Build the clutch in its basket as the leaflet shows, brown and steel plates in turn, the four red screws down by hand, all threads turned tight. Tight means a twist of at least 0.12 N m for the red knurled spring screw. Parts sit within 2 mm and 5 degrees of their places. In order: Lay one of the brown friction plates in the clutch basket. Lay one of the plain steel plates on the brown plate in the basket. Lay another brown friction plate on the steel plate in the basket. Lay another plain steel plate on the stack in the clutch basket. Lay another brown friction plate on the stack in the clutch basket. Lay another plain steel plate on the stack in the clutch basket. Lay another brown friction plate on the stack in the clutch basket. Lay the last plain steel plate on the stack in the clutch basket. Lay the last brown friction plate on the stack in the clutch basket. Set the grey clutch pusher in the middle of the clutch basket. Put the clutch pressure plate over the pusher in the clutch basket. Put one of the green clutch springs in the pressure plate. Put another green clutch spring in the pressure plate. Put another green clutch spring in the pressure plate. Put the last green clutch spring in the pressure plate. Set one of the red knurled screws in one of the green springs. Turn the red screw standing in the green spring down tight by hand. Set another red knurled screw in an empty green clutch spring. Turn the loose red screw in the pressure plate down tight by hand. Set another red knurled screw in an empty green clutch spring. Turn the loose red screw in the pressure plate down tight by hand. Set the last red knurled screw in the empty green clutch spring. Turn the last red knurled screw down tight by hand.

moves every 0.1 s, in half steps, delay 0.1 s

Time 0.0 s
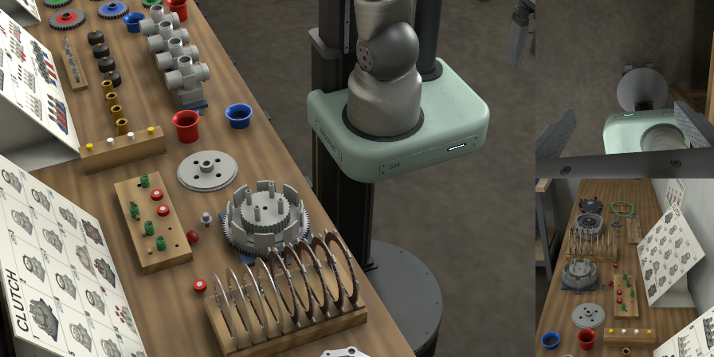C543 R600669499500600500407500465110e542608569

hold
B496500500
B484500500
B469500500
B457500500
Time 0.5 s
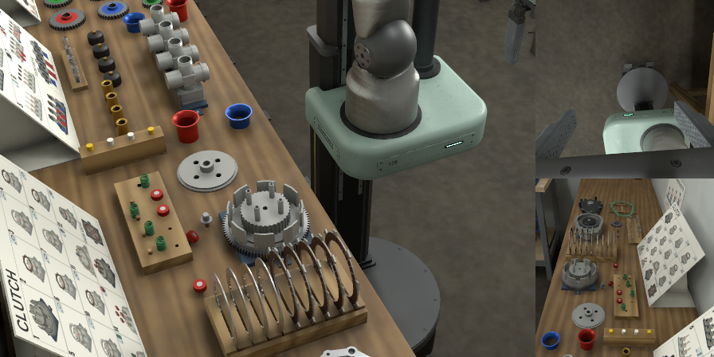C543 R598670505500600500406500465110e540608575

B448500499
B444500499
B444500500
B450500500
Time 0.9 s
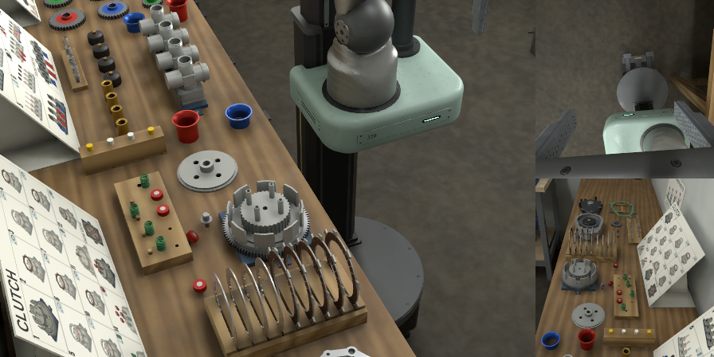C543 R588669531500600500406500465110e531608598

B460500500
B472500500
B487500500
hold
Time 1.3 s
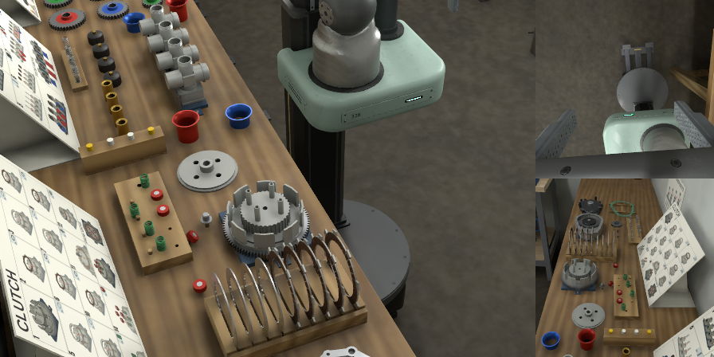C543 R584669541500600500406500465110e526608610

hold
hold
hold
hold
R487506485497500500460
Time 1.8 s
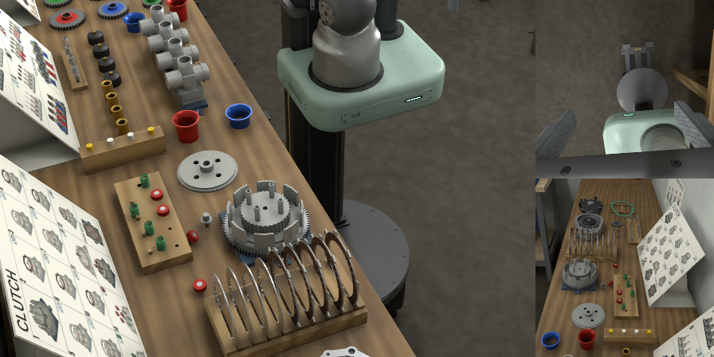C543 R584669540500600500406500465110e526608610

R469514468496500498460
R449524449493500495460
R433530431490500495500
R421534417487500498500
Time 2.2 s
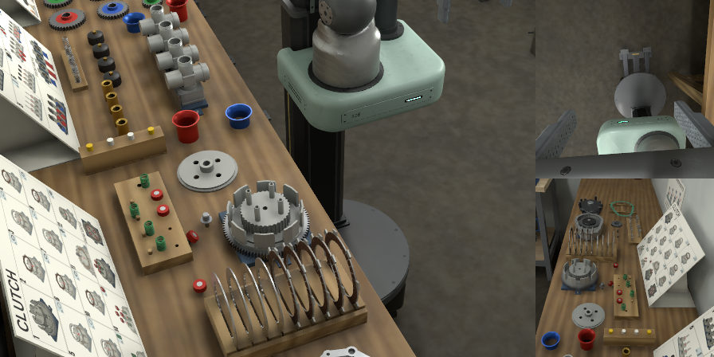C543 R576673532502600496406501465110e526608610

R415540410486500496500
R412540410486500496460
R410538411486500496460
R412540410485500495460
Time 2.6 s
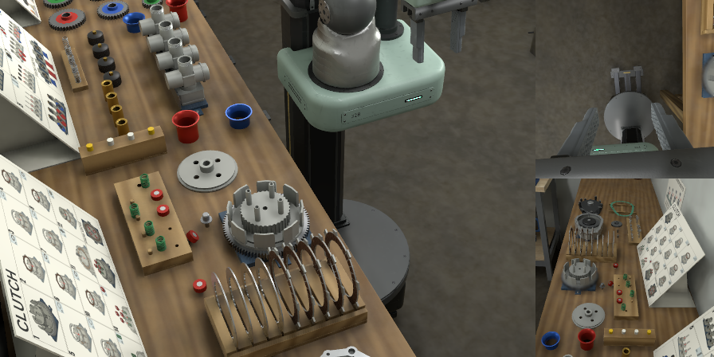C543 R557682512505599487407500464044e528607604

R412540407485500495483
R412540407486500496500
R412540407486502496500
R412540407485502495500
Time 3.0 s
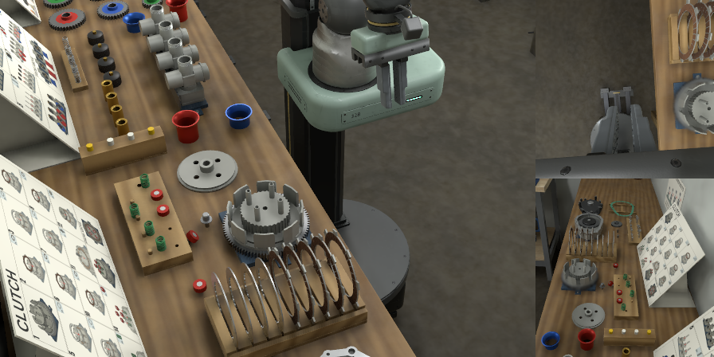C543 R534692489510596475406500465014e531607590

R415542407485500495500
R427550415489500497500
R441556424490500498500
R463562437490500498500
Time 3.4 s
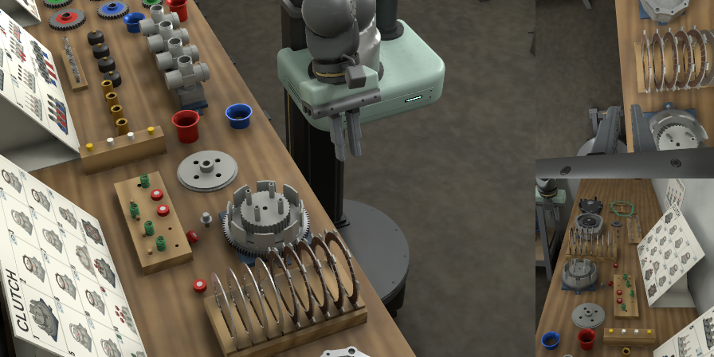C543 R518703471512594467406500465014e533611570

R479562449493500498500
R492552464
R501538477
R505518490
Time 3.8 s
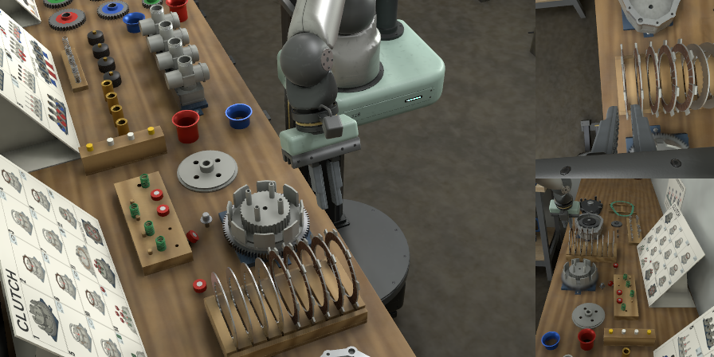C543 R515715462513593465406500465014e532616558

hold
hold
R500500500
hold
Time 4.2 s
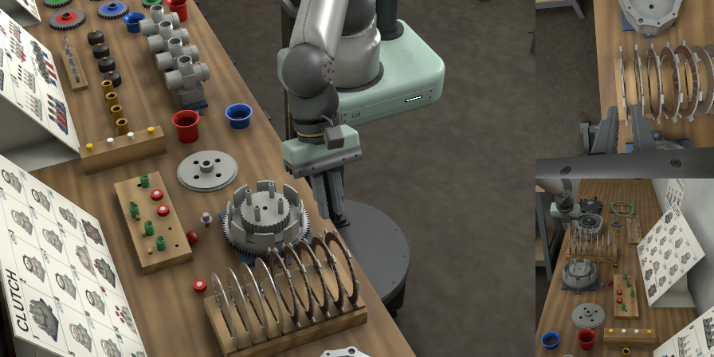C543 R515715462513593464406500465014e532616558

R502510496
R506528489
R507540483
R507542483
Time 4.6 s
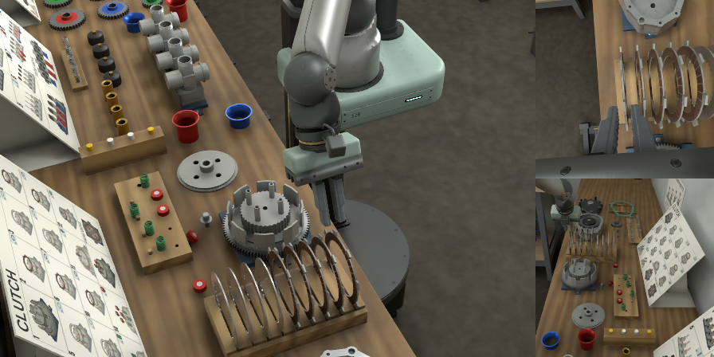C543 R516721460513593465406500465014e532618554

R505530488499500499500
R502514496
R500504500500500500487
hold
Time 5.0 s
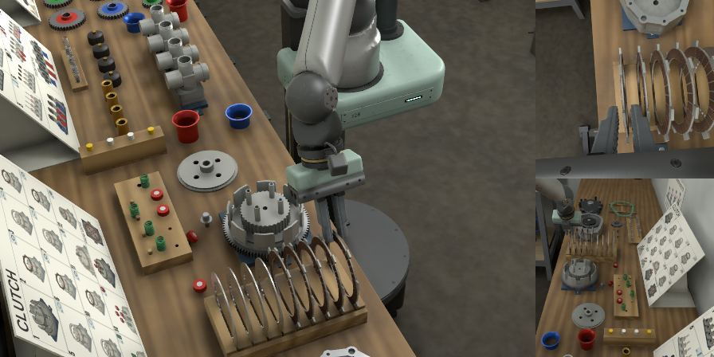C543 R517725458514592464407500464002e531620551

hold
R500500500
R500490500
R500472500
R497450511
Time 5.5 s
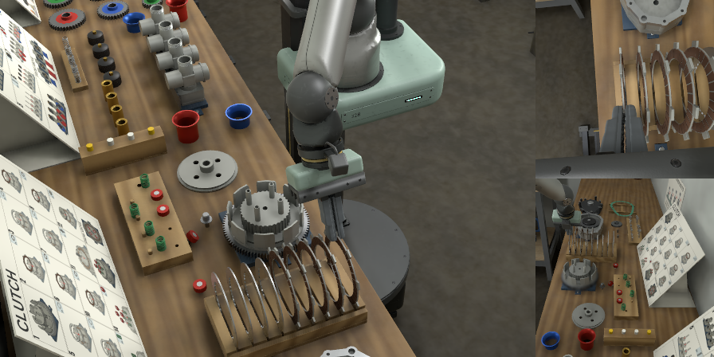C543 R517722458514592464407500465002e532619552

R488432529
R479424551
R473428572500500503500
R471442582499504514500
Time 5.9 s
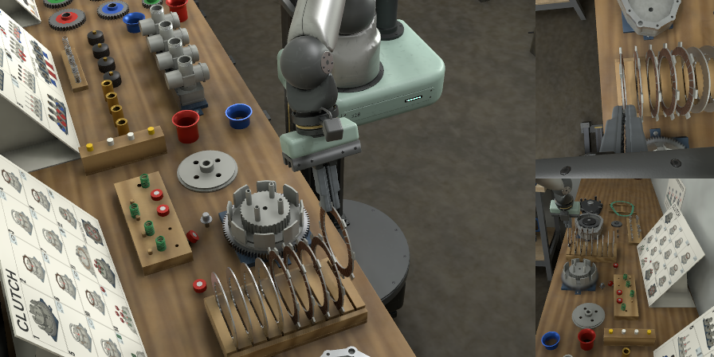C543 R513708467513592464406499465002e531612567

R474464579498508534500
R479484564496510547500
R485500543496508549500
R490512528496508547500
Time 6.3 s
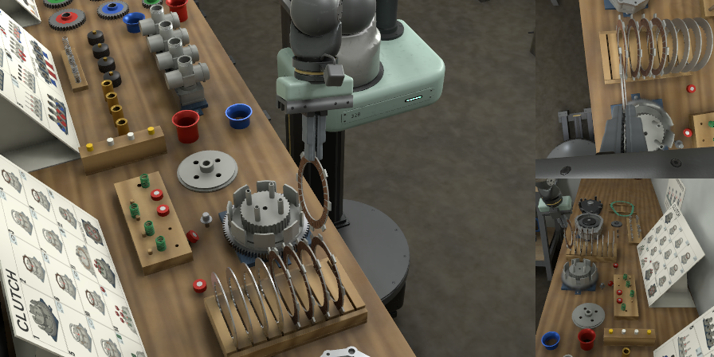C543 R508701483487591462408474470002e531608586

R493518522494510548500
R493518522496510549500
R492522524494510551500
R486528526494510556500
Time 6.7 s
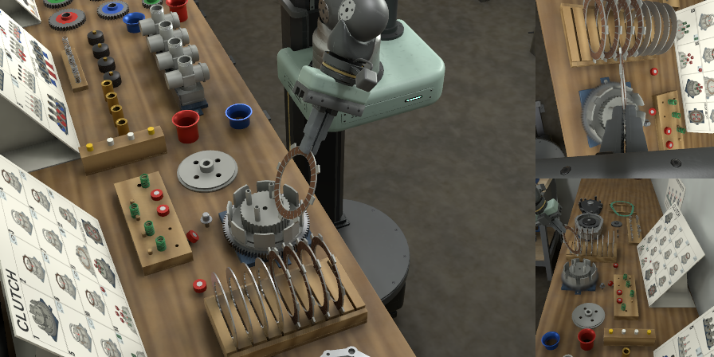C543 R506705488452579461422441478002e534608585

R483530526492510560500
R482532524492512563500
R482534524492512558500
R483542520493508549500
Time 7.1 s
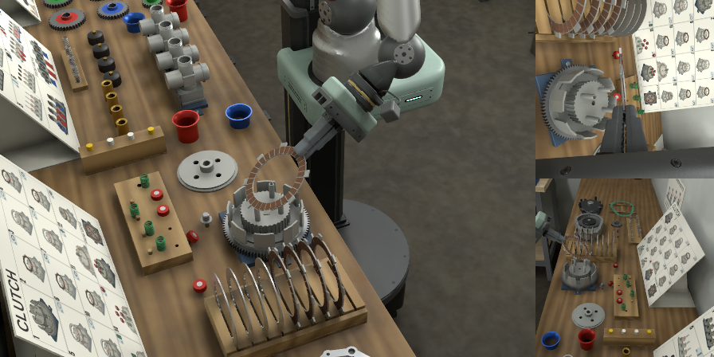C543 R502712494419546464456411487002e548614566

R485548516495506537500
R493544507497504518500
R497532503
R500514503
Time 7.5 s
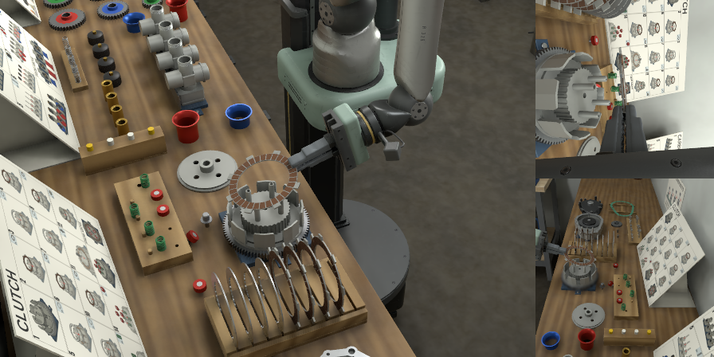C543 R500722497410526466476403491002e559624551

R501504501
hold
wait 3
R499500499
hold
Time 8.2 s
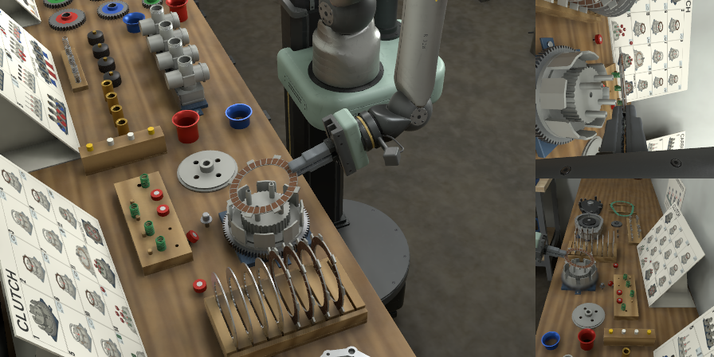C543 R500723497410526466475404491002e559624551

hold
R501514499
R503532500
R503538500
